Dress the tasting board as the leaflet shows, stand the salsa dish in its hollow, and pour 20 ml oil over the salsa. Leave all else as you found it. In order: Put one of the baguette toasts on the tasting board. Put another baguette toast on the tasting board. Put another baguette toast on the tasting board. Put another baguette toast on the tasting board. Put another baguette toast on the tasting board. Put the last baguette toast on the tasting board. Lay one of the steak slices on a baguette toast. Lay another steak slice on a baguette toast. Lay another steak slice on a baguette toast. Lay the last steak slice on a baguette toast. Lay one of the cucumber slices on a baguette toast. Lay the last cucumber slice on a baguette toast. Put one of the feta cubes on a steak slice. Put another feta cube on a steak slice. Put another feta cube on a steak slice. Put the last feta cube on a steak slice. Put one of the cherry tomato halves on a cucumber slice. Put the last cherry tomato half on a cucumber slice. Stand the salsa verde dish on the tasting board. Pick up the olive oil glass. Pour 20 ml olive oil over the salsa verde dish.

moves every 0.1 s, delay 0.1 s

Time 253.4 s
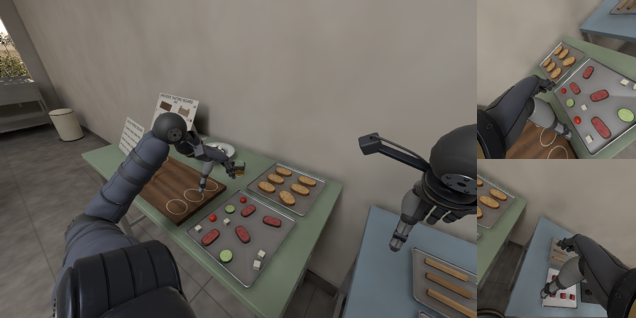C530 R581573315500600500577500563096t515488623i521606624m504606625r487607622l472604602e608536233 L485588369500600500422500437096t515512623i521394624m504394625r487393622l472396602e414593328

hold
R500497500 L500497500
R500491500e500491500 L500491500e500491500
R500483500e500483500 L500483500e500483499
R500477499e500478500 L500477499e500478500
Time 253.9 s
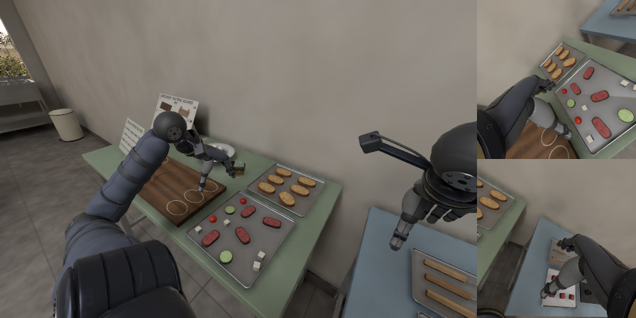C530 R581572315500600500577500563096t515488623i521606624m504606625r487607622l472604602e608537233 L485587369500600500422500437096t515512623i521394624m504394625r487393622l472396602e414594328

R500474499e499476500 L500474499e500476503
R500477500e499478500 L500477500e500478502
R500481500e500481500 L500481500e500481500
R500482500e501482500 L500482500e500482499
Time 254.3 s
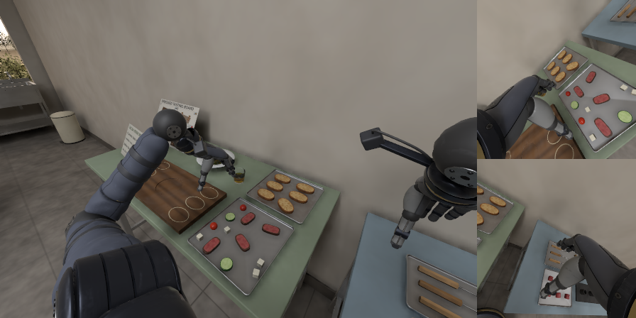C530 R581571315500600500577500563096t515488623i521606624m504606625r487607622l472604602e608535233 L485586369500600500422500437096t515512623i521394624m504394625r487393622l472396602e414592329

R500481499e501481500 L500481500e500481499
R500486499e501482500 L500485499e499483497
R500493500 L500493499e499491497
hold
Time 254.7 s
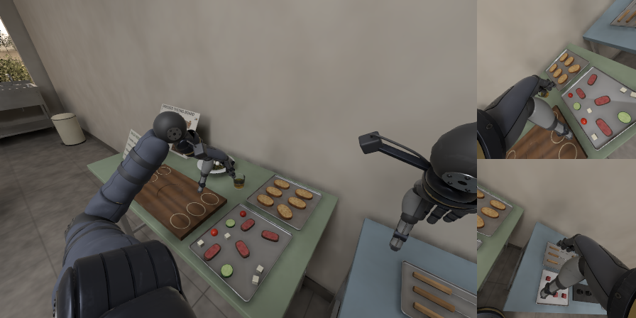C530 R581573315500600500577500563096t515488623i521606624m504606625r487607622l472604602e608536234 L485588369500600500422500437096t515512623i521394624m504394625r487393622l472396602e414593328

R500500500
hold
hold
hold
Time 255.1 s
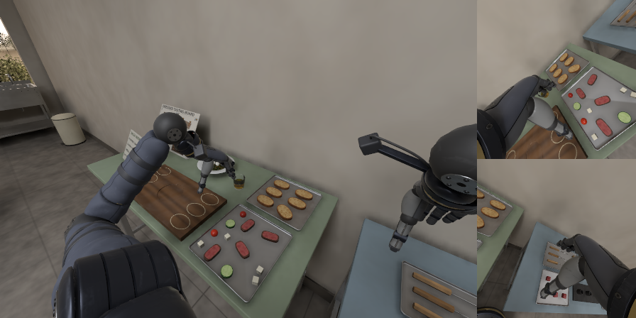C530 R580573314500600500577500563096t515488623i521606624m504606625r487607622l472604602e608536233 L485588369500600500422500437096t515512623i521394624m504394625r487393622l472396602e414593328

B500500503
B500500509
B500500516
B500500523
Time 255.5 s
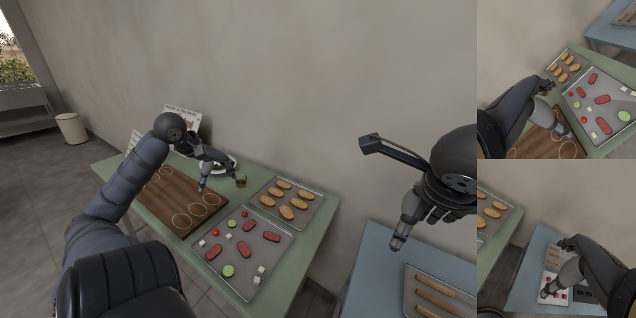C530 R580572314500600500577500563096t515488623i521606624m504606625r487607622l472604602e608536233 L485587369500600500422500437096t515512623i521394624m504394625r487393622l472396602e414593329

B500500530
R499500501 L499500500 B500500537
B500500542
L499500500 B500500548
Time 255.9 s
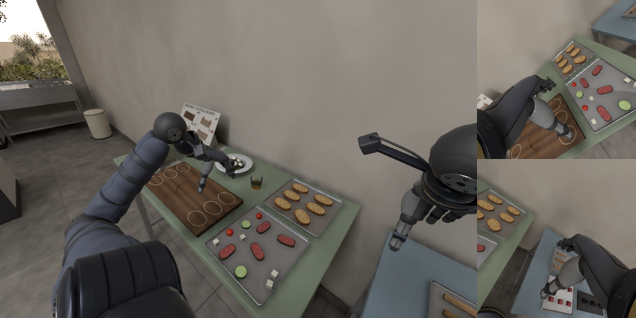C530 R580573315500600500577500563096t515488623i521606624m504606625r487607622l472604602e608536234 L485587369500600500422500437096t515512623i521394624m504394625r487393622l472396602e414593328

B500500553
B500500559
B500500563
R499499500 L499500500 B500500568
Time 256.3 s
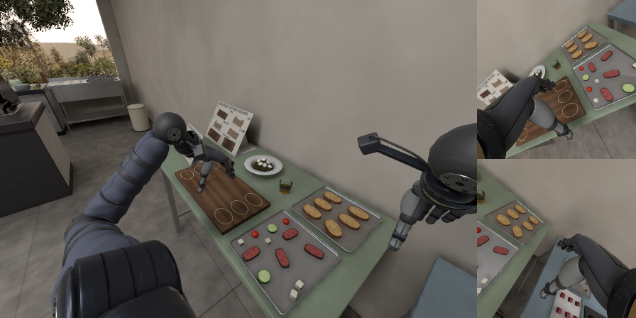C530 R580573315500600500577500563096t515488623i521606624m504606625r487607622l472604602e608536231 L485588369500600500422500437096t515512623i521394624m504394625r487393622l472396602e416593330

B500500571
B500500575
L499499499 B500500577
B500500580
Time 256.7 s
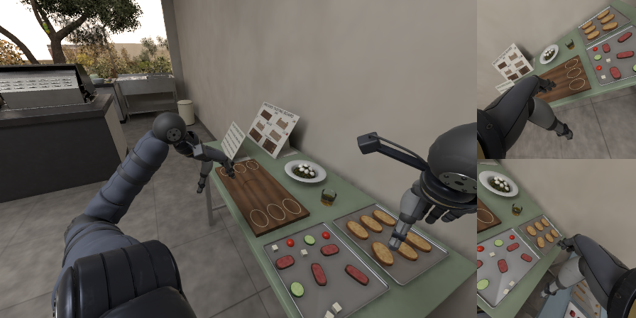C530 R580572315500600500577500563096t515488623i521606624m504606625r487607622l472604602e608536234 L484588369500600500422500437096t515512623i521394624m504394625r487393622l472396602e414593328

B500500581
B500500582
B500500583
B500500584
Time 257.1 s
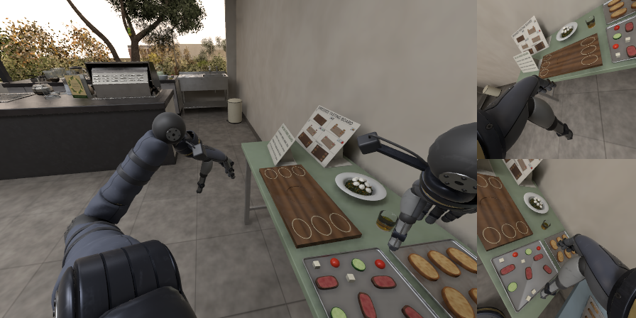C530 R580572315500600500577500563096t515488623i521606624m504606625r487607622l472604602e608536234 L484587369500600500422500437096t515512623i521394624m504394625r487393622l472396602e414593328

B500500583
B500500581
B500500579
B500500577
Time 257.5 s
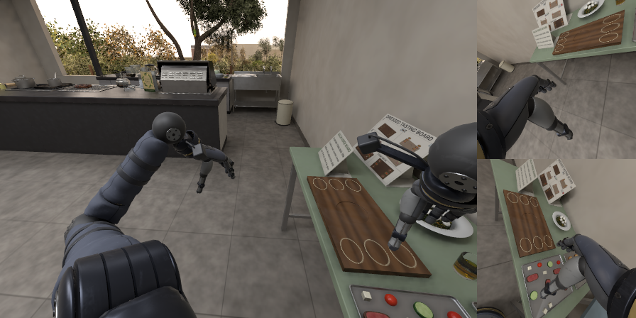C530 R580572315500600500577500563096t515488623i521606624m504606625r487607622l472604602e608536234 L484587369500600500422500437096t515512623i521394624m504394625r487393622l472396602e414593328

B500500575
B500500571
B500500567
B500500563
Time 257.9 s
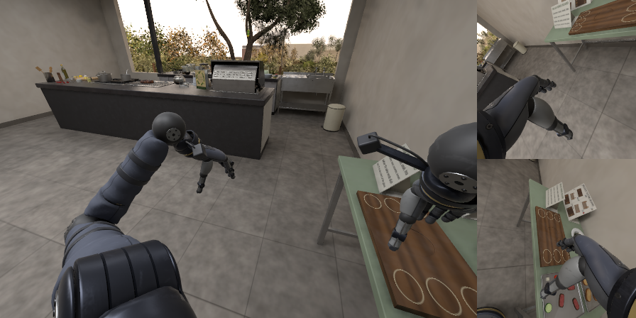C530 R580572315500600500577500563096t515488623i521606624m504606625r487607622l472604602e608536234 L484587369500600500422500437096t515512623i521394624m504394625r487393622l472396602e414593328

B500500558
B500500552
L501500500 B500500547
R501500499 B500500541
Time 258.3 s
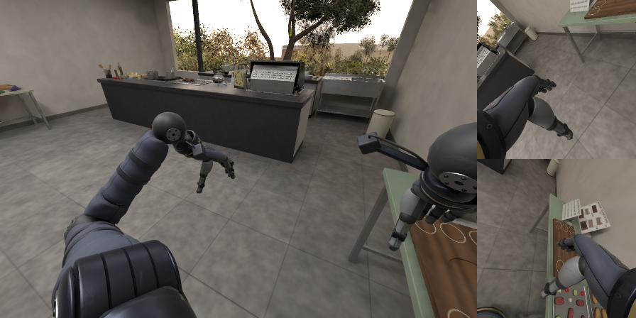C530 R580572315500600500577500563096t515488623i521606624m504606625r487607622l472604602e608536234 L485588369500600500422500437096t515512623i521394624m504394625r487393622l472396602e414593328

B500500535
R501500499 L501499499 B500500528
B500500522
B500500515
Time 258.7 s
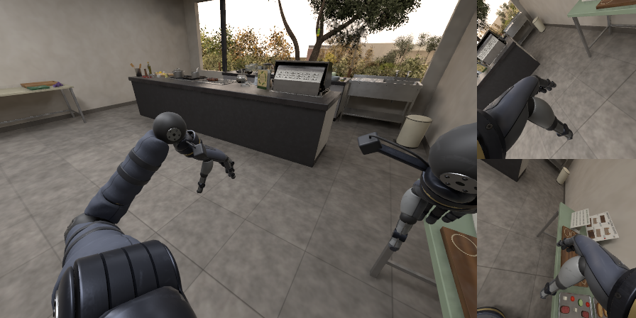C530 R580572315500600500577500563096t515488623i521606624m504606625r487607622l472604602e608536233 L485587369500600500422500437096t515512623i521394624m504394625r487393622l472396602e414593328

R501500499 L502500500 B500500508
B503500502
B514500500
L501500500 B526500499
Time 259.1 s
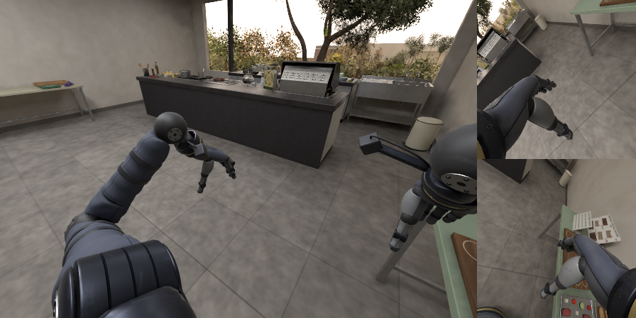C530 R581572315500600500577500563096t515488623i521606624m504606625r487607622l472604602e610536234 L485587370501600500422501437096t515512623i521394624m504394625r487393622l472396602e415593329

B529500499
B520500499
hold
B501500500
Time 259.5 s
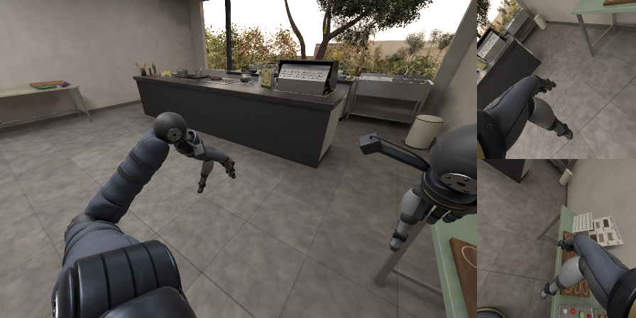C530 R580573314499600499577501563096t515488623i521606624m504606625r487607622l472604602e606536231 L484588369499600499422499437096t515512623i521394624m504394625r487393622l472396602e411593326

B501500501
B502500501
B503500500
B505500499
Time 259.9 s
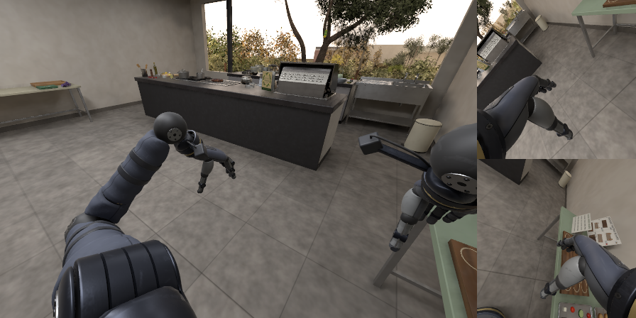C530 R581572315500600500577500563096t515488623i521606624m504606625r487607622l472604602e608536234 L485587369500600500422500437096t515512623i521394624m504394625r487393622l472396602e414593328

B506500500
B506500500
B506500500
B507500500
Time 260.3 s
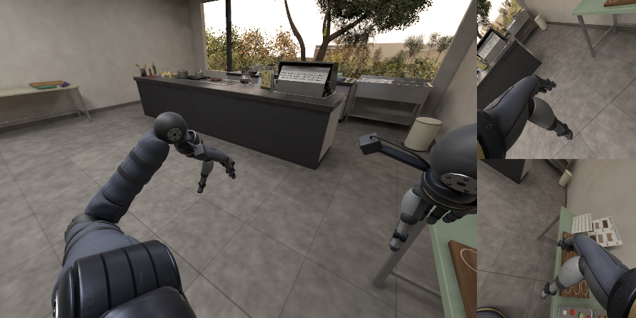C530 R581572315500600500577500563096t515488623i521606624m504606625r487607622l472604602e609536234 L485587369500600500422500437096t515512623i521394624m504394625r487393622l472396602e414593329

B508500500
B509500500
B510500500
B510500500
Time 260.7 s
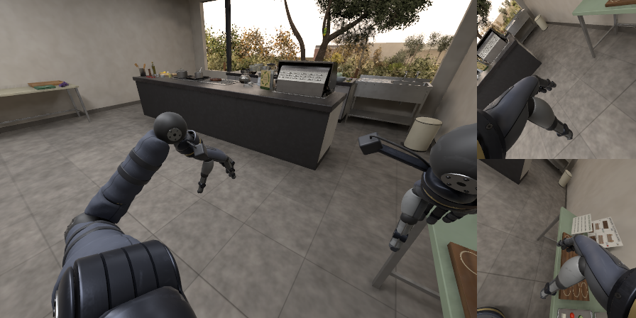C530 R581572315500600500577500563096t515488623i521606624m504606625r487607622l472604602e608536233 L485587369500600500422500437096t515512623i521394624m504394625r487393622l472396602e414593328

B510500500
B510500500
B510500500
B511500500
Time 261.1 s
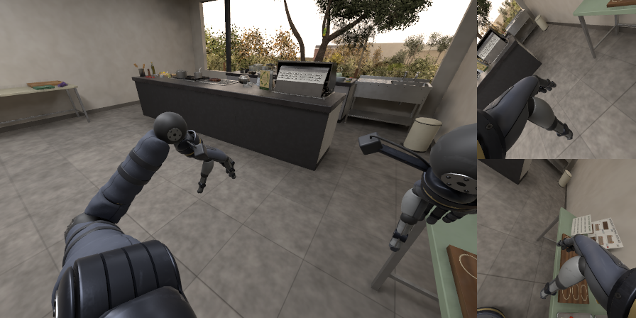C530 R581572315500600500577500563096t515488623i521606624m504606625r487607622l472604602e608536233 L485587369500600500422500437096t515512623i521394624m504394625r487393622l472396602e414593328

B511500500
B510500500
B510500500
B510500500
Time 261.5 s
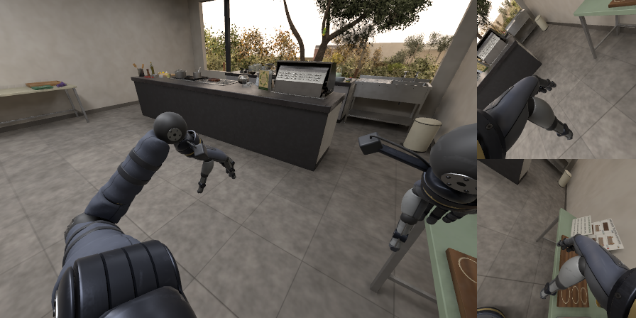C530 R581572315500600500577500563096t515488623i521606624m504606625r487607622l472604602e608536233 L485587369500600500422500437096t515512623i521394624m504394625r487393622l472396602e413593328

B510500500
B510500500
B509500500
B509500500
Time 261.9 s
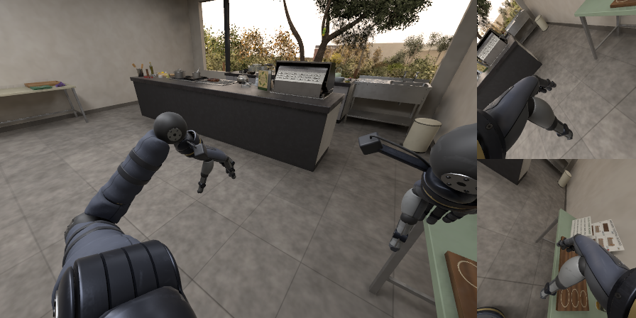C530 R581572315500600500577500563096t515488623i521606624m504606625r487607622l472604602e608536233 L485587369500600500422500437096t515512623i521394624m504394625r487393622l472396602e413593328

B508500500
B507500500
B507500500
B506500500
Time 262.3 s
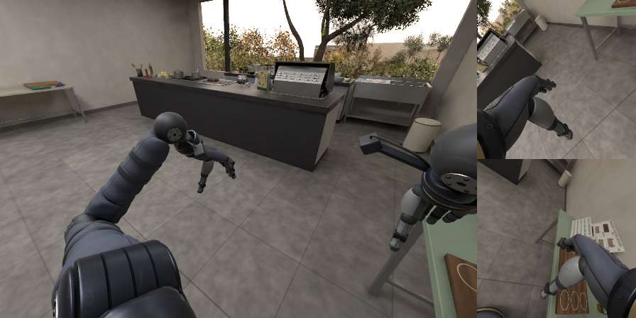C530 R581572315500600500577500563096t515488623i521606624m504606625r487607622l472604602e608536233 L485587369500600500422500437096t515512623i521394624m504394625r487393622l472396602e413593328

B505500500
B504500500
B503500500
B503500500
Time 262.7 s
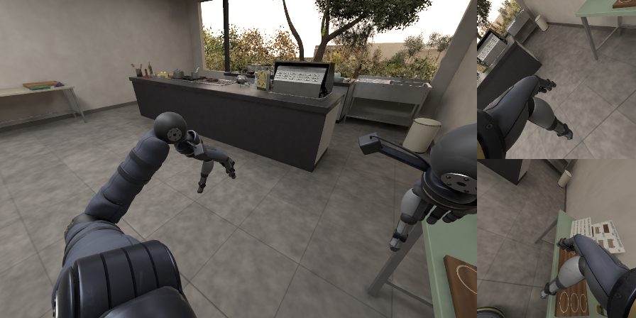C530 R581572315500600500577500563096t515488623i521606624m504606625r487607622l472604602e608536233 L485587369500600500422500437096t515512623i521394624m504394625r487393622l472396602e414593328

hold
hold
hold
hold
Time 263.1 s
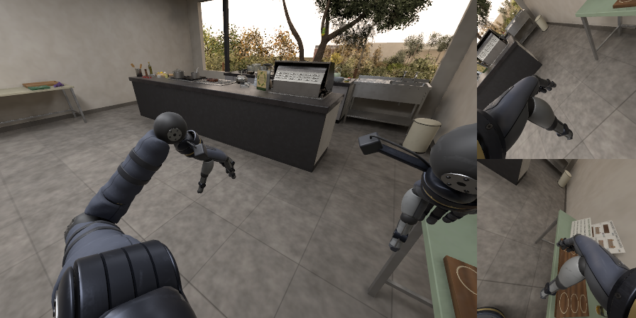C530 R581572315500600500577500563096t515488623i521606624m504606625r487607622l472604602e608536233 L485587369500600500422500437096t515512623i521394624m504394625r487393622l472396602e414593328

hold
hold
hold
hold
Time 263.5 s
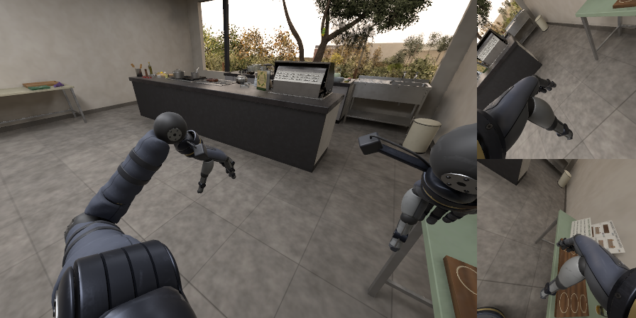C530 R581572315500600500577500563096t515488623i521606624m504606625r487607622l472604602e608536233 L485587369500600500422500437096t515512623i521394624m504394625r487393622l472396602e414593328

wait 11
B500500501
B500500504
B500500506
hold
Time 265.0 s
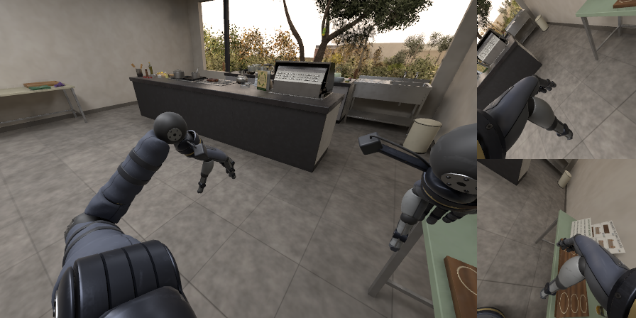C530 R581572315500600500577500563096t515488623i521606624m504606625r487607622l472604602e608536233 L485587369500600500422500437096t515512623i521394624m504394625r487393622l472396602e414593328

hold
hold
hold
hold
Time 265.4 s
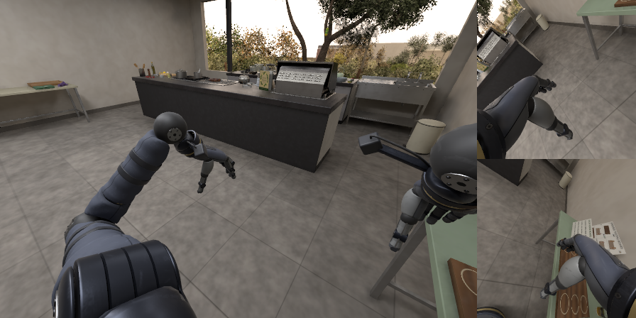C530 R581572315500600500577500563096t515488623i521606624m504606625r487607622l472604602e608536233 L485587369500600500422500437096t515512623i521394624m504394625r487393622l472396602e414593328

hold
hold
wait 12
B498500505
B491500519
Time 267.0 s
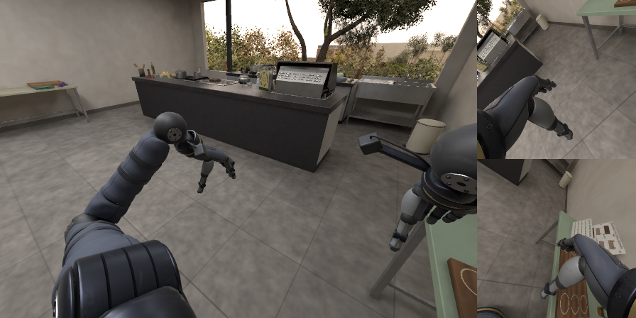C530 R581572315500600500577500563096t515488623i521606624m504606625r487607622l472604602e608536234 L485587369500600500422500437096t515512623i521394624m504394625r487393622l472396602e413593328

B483499536
R495498499 L495499498 B477499551
L493499498 B473499559
B471498563
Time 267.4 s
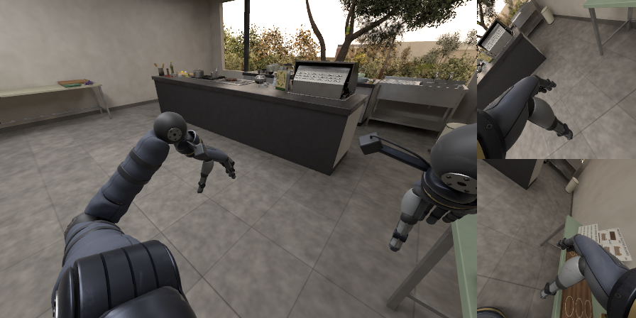C530 R580573315500600500577501563096t515488623i521606624m504606625r487607622l472604602e606536235 L485587369500600500422500437096t515512623i521394624m504394625r487393622l472396602e410593325

R500500499 B472498562
B476499552
B482499537
R504501500 B489500522
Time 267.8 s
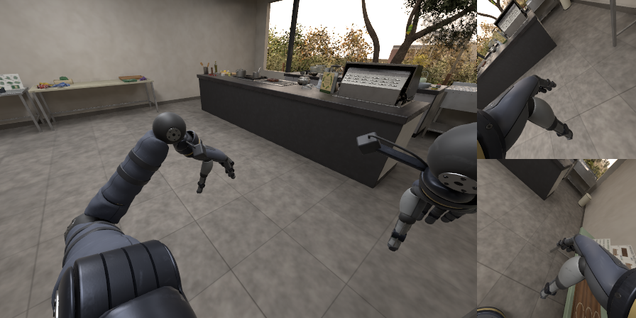C530 R580572315500600500577500563096t515488623i521606624m504606625r487607622l472604602e609536234 L485587369501600500422500437096t515512623i521394624m504394625r487393622l472396602e415593328

R505501500 L504500501 B499500507
L505500501 B512500499
B527500499
B540500501
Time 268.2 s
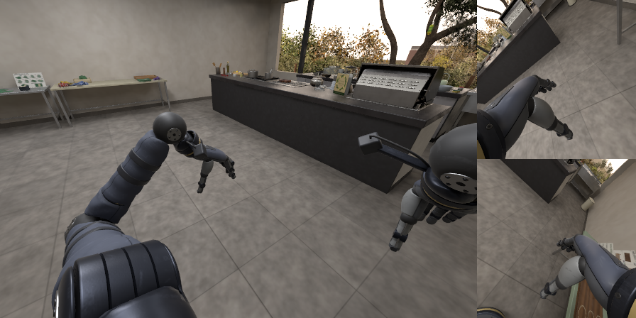C530 R581572315500600500577500563096t515488623i521606624m504606625r487607622l472604602e609536234 L485587369501600500422501437096t515512623i521394624m504394625r487393622l472396602e415593329

B550500501
B556500500
B559500500
B557500500
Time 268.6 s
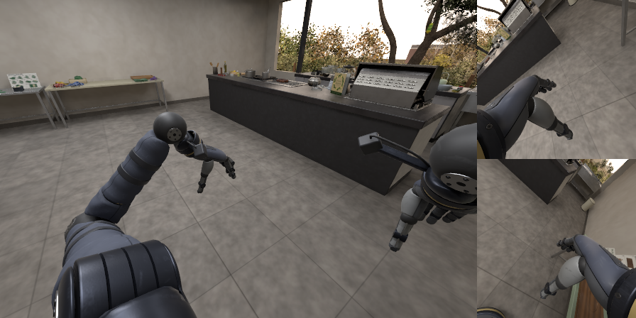C530 R581572315500600500577500563096t515488623i521606624m504606625r487607622l472604602e611536235 L485587369500600500422500437096t515512623i521394624m504394625r487393622l472396602e416593330

B550500500
B541500500
B529500500
B514500500
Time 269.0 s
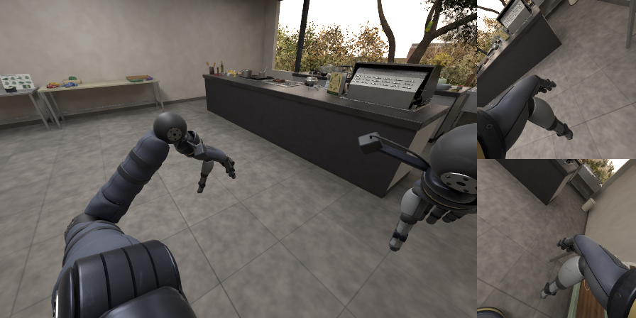C530 R580573315499600499577501563096t515488623i521606624m504606625r487607622l472604602e607536233 L485588369500600500422500437096t515512623i521394624m504394625r487393622l472396602e413593327

B503500499
B499500495
L498499498 B499500489
B500500483
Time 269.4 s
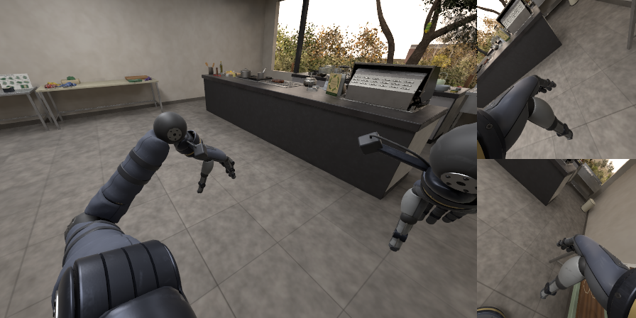C530 R581572315500600500577500563096t515488623i521606624m504606625r487607622l472604602e609536233 L485587369500600500422500437096t515512623i521394624m504394625r487393622l472396602e415593329

B501500478
R503501500 B501500473
L501499499 B500500468
B500500464
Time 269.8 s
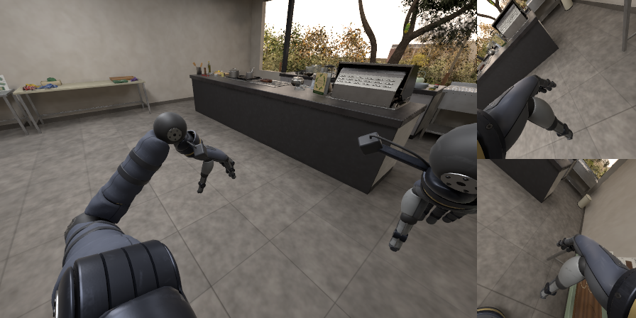C530 R581573314500600500577500563096t515488623i521606624m504606625r487607622l472604602e608536231 L485588369500600500422500437096t515512623i521394624m504394625r487393622l472396602e415593329

B501500459
B501500455
B501500451
R501500499 B501500447
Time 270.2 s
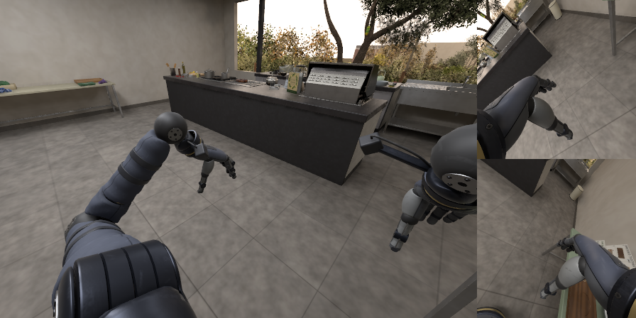C530 R581572314500600500577500563096t515488623i521606624m504606625r487607622l472604602e609536231 L485587369500600500422500437096t515512623i521394624m504394625r487393622l472396602e416593330

B501500442
B501500438
L501500499 B502500435
B502500433
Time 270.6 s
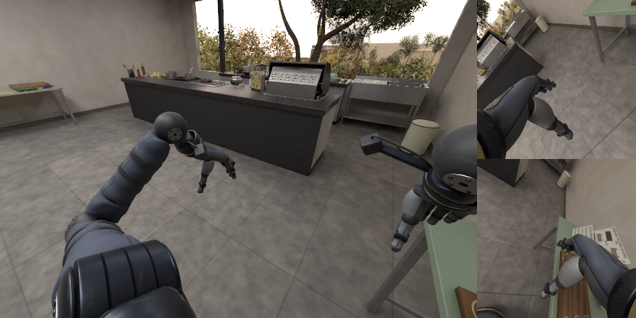C530 R581572314500600500577500563096t515488623i521606624m504606625r487607622l472604602e609536233 L485587369500600500422500437096t515512623i521394624m504394625r487393622l472396602e414593328

B501500430
B501500426
L500499499 B502500423
B502500422
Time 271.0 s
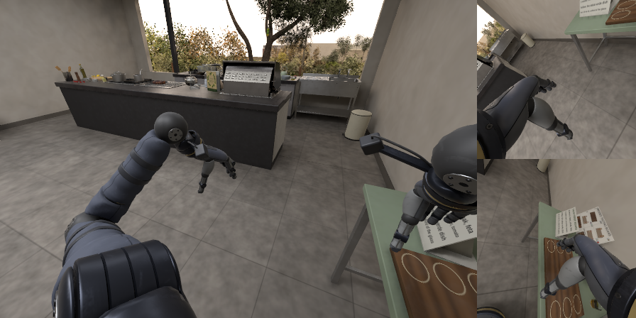C530 R581572314500600500577500563096t515488623i521606624m504606625r487607622l472604602e608536233 L485588369500600500422500437096t515512623i521394624m504394625r487393622l472396602e414593328

R501500499 B501500420
B501500418
B502500417
B502500416
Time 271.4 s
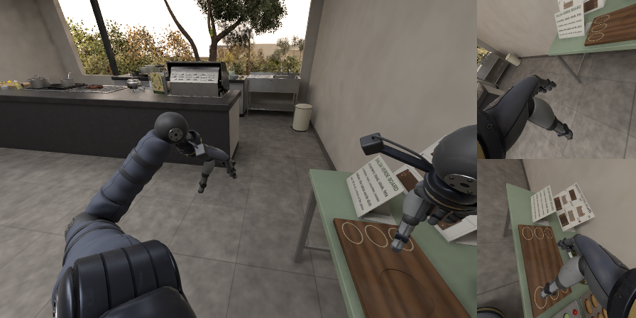C530 R581572314500600500577500563096t515488623i521606624m504606625r487607622l472604602e609536233 L486588369500600500422500437096t515512623i521394624m504394625r487393622l472396602e414593328

B502500415
B502500414
B502500414
B502500415
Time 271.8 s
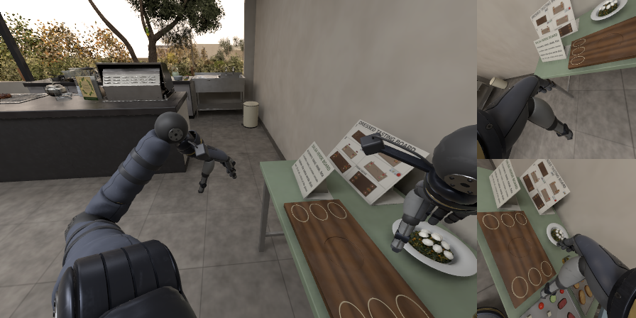C530 R581572314500600500577500563096t515488623i521606624m504606625r487607622l472604602e609536233 L486587369500600500422500437096t515512623i521394624m504394625r487393622l472396602e414593328

B502500416
B501500416
B501500417
B502500419
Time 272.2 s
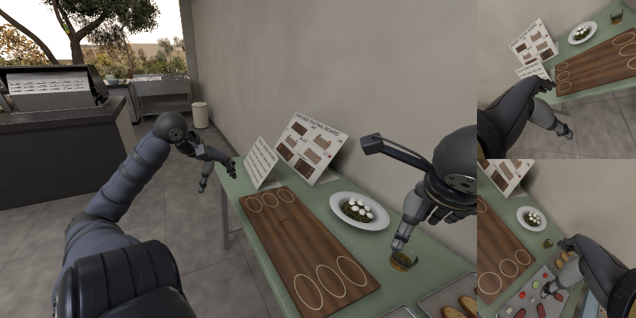C530 R581572314500600500577500563096t515488623i521606624m504606625r487607622l472604602e608536233 L486587369500600500422500437096t515512623i521394624m504394625r487393622l472396602e414593328

B502500422
B502500424
B502500426
B501500428
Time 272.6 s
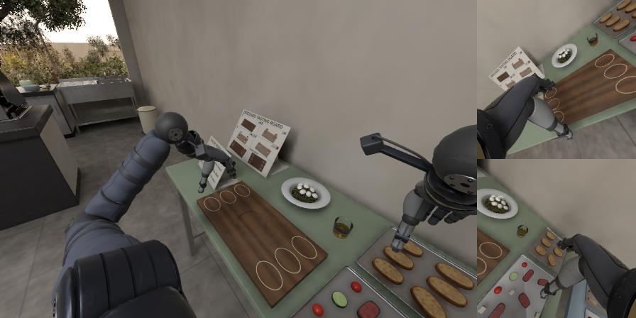C530 R581572314500600500577500563096t515488623i521606624m504606625r487607622l472604602e609536230 L486587369500600500422500437096t515512623i521394624m504394625r487393622l472396602e417593331

B501500431
B501500435
B502500438
R499500501 L499500500 B502500442
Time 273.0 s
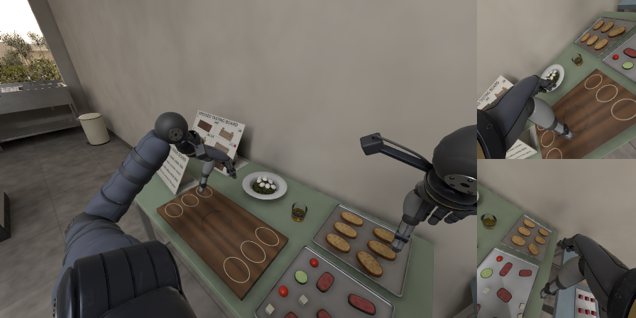C530 R581572314500600500577500563096t515488623i521606624m504606625r487607622l472604602e609536233 L486587369500600500422500437096t515512623i521394624m504394625r487393622l472396602e414593329

B501500446
B501500450
B501500454
B501500459
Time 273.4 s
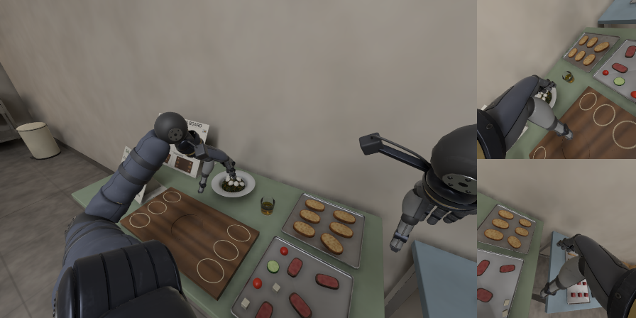C530 R581572314500600500577500563096t515488623i521606624m504606625r487607622l472604602e608536233 L485587369500600500422500437096t515512623i521394624m504394625r487393622l472396602e414593328

B501500464
L499500500 B501500468
B500500473
B500500478
